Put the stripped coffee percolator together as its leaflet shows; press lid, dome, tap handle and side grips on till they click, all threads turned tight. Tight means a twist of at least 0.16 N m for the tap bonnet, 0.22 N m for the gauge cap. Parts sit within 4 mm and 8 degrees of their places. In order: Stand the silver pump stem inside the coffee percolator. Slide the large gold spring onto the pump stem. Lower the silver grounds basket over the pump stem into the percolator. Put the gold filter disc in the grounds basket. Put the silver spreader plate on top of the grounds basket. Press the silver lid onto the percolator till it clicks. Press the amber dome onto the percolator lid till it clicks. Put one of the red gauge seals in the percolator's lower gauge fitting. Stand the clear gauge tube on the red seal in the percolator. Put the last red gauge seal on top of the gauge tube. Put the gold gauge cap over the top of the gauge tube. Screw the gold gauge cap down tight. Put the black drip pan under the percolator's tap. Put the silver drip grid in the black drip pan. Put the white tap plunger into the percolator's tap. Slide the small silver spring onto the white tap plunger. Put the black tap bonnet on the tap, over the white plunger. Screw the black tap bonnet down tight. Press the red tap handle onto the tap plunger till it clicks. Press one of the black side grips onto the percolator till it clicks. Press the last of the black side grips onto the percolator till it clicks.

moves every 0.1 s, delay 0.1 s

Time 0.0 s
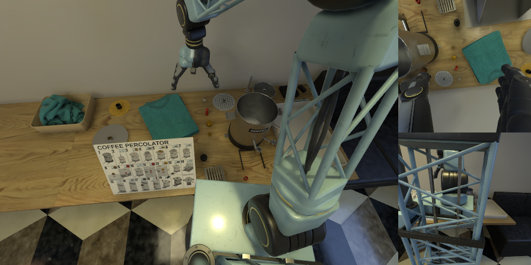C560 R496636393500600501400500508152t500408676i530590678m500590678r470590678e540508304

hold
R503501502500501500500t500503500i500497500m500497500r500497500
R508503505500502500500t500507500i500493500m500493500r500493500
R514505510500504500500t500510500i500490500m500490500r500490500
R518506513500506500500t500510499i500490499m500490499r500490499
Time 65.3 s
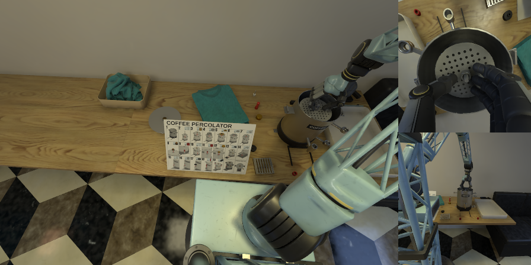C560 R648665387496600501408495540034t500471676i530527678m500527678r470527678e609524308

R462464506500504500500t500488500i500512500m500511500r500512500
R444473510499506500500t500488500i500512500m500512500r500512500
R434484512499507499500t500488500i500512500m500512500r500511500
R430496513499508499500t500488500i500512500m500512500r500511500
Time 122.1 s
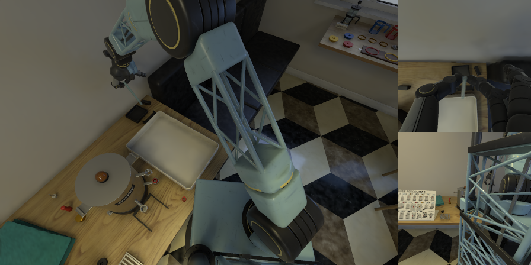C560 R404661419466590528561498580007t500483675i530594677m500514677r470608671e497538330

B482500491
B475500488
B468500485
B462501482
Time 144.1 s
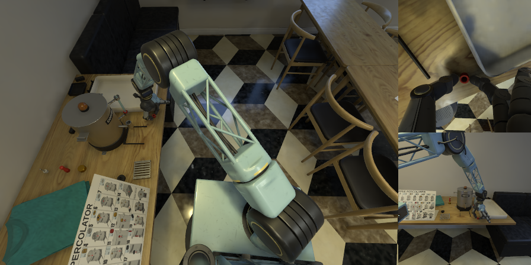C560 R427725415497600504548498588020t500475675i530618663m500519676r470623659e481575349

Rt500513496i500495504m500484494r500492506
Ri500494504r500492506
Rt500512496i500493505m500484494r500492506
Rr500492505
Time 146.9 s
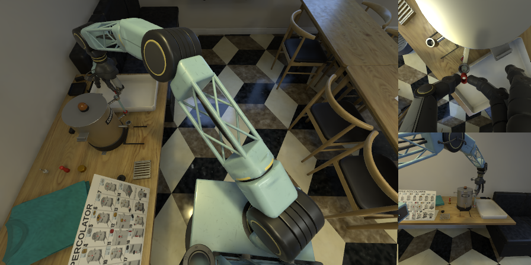C560 R391668413495600497417498555010t500481675i530598676m500515676r470594676e483570347

hold
hold
R496501494
R493503490501500500500
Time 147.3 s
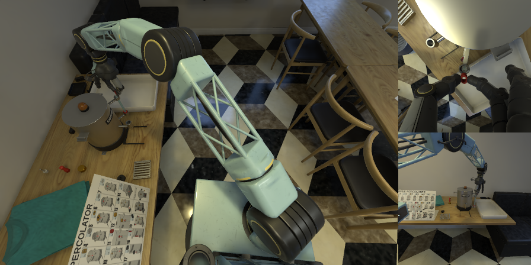C560 R391668413495600497417497556010t500481675i530598676m500515676r470594676e484570347

R494505491
R498504497
R501505501
R501505500
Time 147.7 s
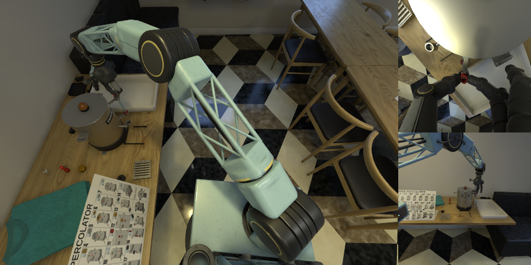C560 R389670410495600498417497556010t500481675i530598676m500515676r470594676e482569346

R501504499500504500500
R501504500500508500500
R500504500500514500500
R500505500500518500500
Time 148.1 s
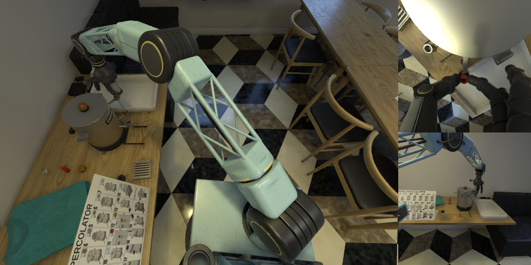C560 R389671411495600499421497561012t500481675i530598676m500516676r470594676e482569346

R500504499500520500500
R501504500501520500500
R500504499500520500500
R500505499500520500500
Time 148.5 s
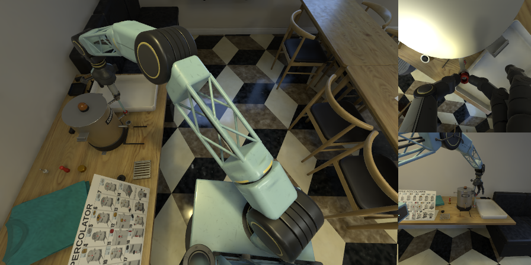C560 R389671411495600501441496580014t500480675i530598676m500518677r470594676e481568344

R500505500500520500500
R500505500500520500500
R500506500500520499500
R501506500500517499500
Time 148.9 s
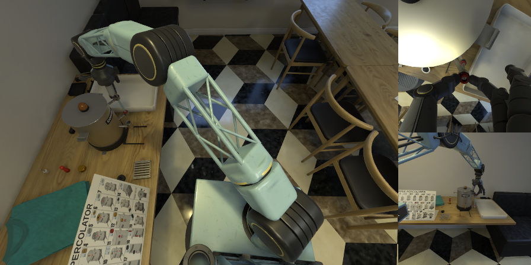C560 R389672411495600502462496592015t500480675i530598676m500518677r470594676e479567342

R500507500500504500500m500479491
R500507501500490500500
R500507501500482500500
R500508501500480500500
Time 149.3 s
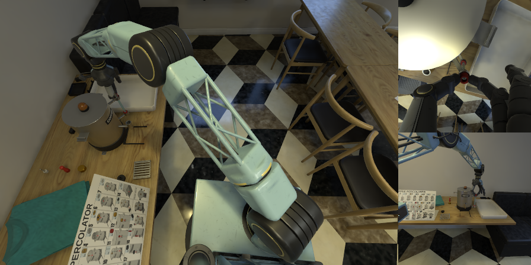C560 R389672411495600502469496595015t500479675i530598676m500517677r470594676e478567341

R500508500500480500500
R500509500499480500500
R499509500499480500500
R500509500499481500500e504509509
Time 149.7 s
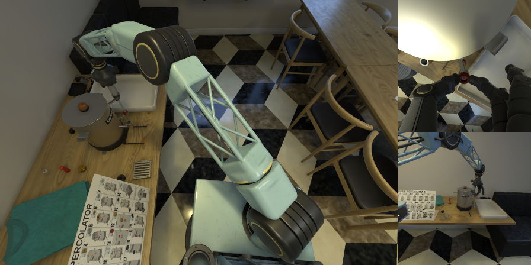C560 R389673411494600500441496581015t500479675i530598676m500517676r470594676e480568343

R500509500500488500500e503507507
hold
hold
Rm500481493
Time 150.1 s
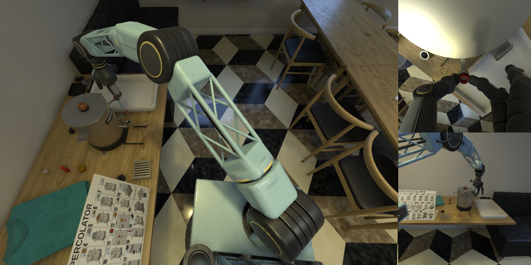C560 R389673411494600500431496572015t500479675i530598676m500517676r470594676e481569345

R500508500
R500504500
R500499500
R500499500
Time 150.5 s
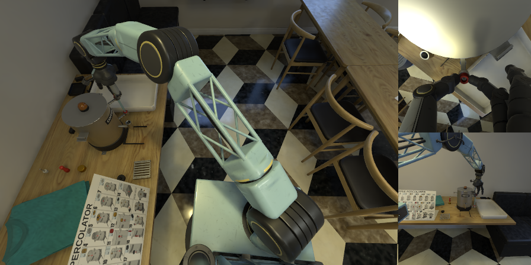C560 R389672411494600500431496572015t500479675i530598676m500517677r470594676e482569345

hold
hold
R500500499502499497500
R500499499503499495500
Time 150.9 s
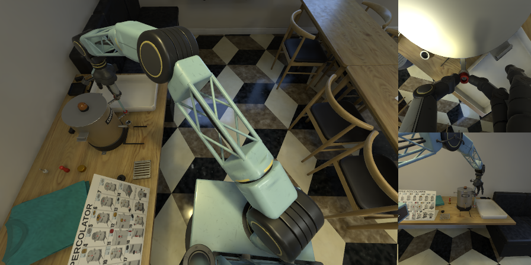C560 R389672410495600500431496572015t500479675i530598676m500517677r470594676e482569345

R499499498504500494500
R500499500504501495500m500479491
R500499500503504497500
R500500500502508498500
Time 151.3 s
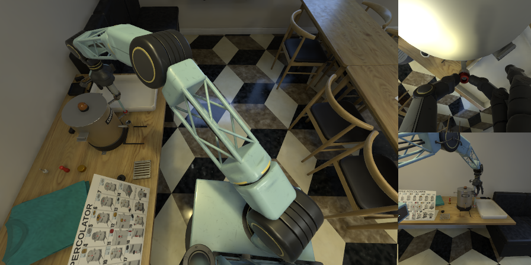C560 R389672410502600505431498572015t500479675i530598676m500518677r470594676e478569342

R501500500501513499500
R501501500500517500500
R500502500500519500500
R500502500500520500500
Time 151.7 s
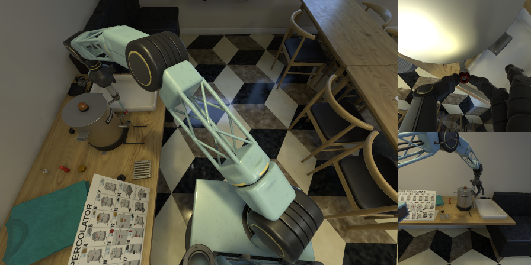C560 R389672410504600505443498582015t500479675i530598676m500518677r470594676e476570340

R500503500500520500500
R501503500500520500500
R501504500500520500500
R500504499500519499500
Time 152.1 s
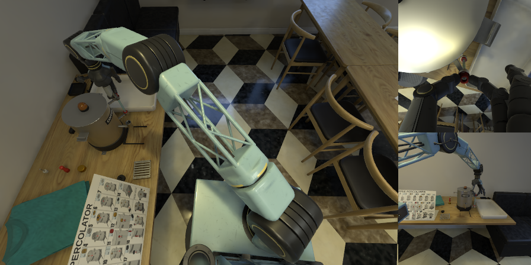C560 R389672410505600504468498595015t500479675i530598676m500518677r470594676e473571339

R500505500500519499500
R500505500500517500500
R501506500500505500500
R501507500500490500500
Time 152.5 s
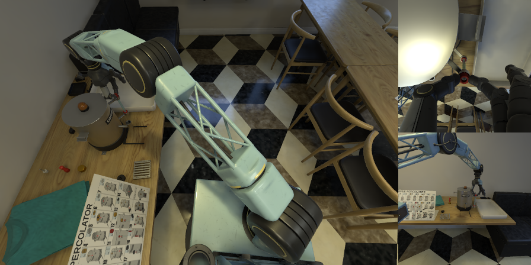C560 R389672410506600503496498600015t500479675i530598676m500517677r470594676e472573338

R500508499500481500500
R500509499500480500500
R501509500499480500500
R501510500499479499500
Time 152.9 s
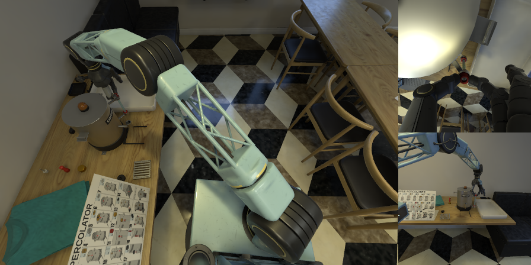C560 R389673410505600505473497596015t500479675i530598676m500517677r470594676e472572339

R501511500499479499500
R500512499500481500500m500480492
R501512500500487500500
hold
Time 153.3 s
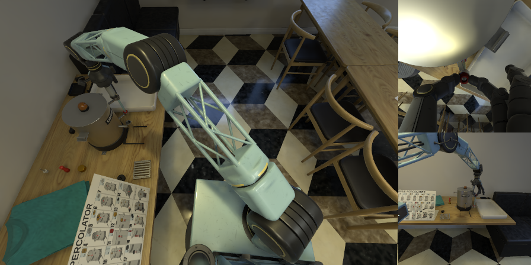C560 R389673411504600506449497586014t500479675i530598676m500517676r470594676e474571340

hold
hold
R500506500t500512496m500483494
R500501500t500509497m500488496
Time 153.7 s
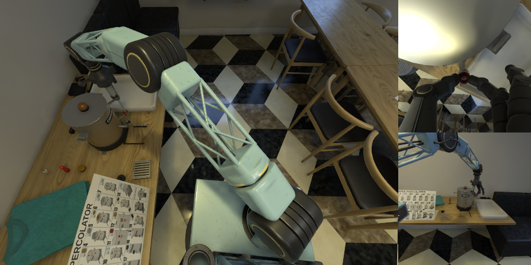C560 R389673411504600506447497585014t500479675i530598676m500517676r470594676e474570340

R500500500t500503499m500495499
Rt500500499m500500499
Rt500499500
Rm500500499
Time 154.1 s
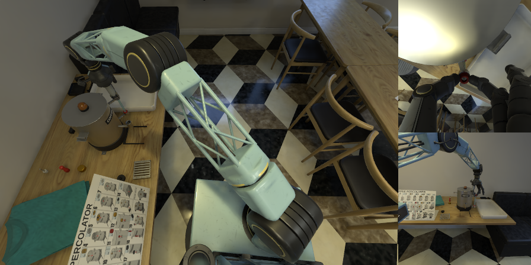C560 R389672410504600506447498585017t500478675i530598676m500518677r470594676e475570340

R500500500t500499500
R500499500499500501500t500498500i500502499m500501500r500502499
R501493500498500502500
R502487500497500504500
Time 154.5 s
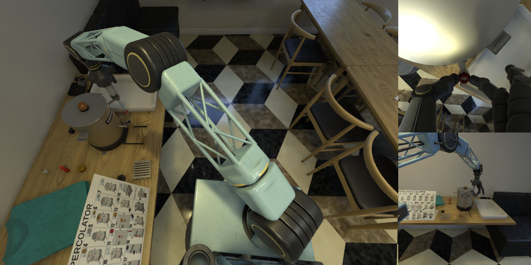C560 R389672410504600505446498584020t500476675i530598675m500520676r470595676e475570340

R502488500496500506500i500502499r500503499
R502493501495500507500i500513492m500502501r500513493
R501499501496500505500t500499500i500519488m500503501r500516491
Ri500519487m500503501r500520488
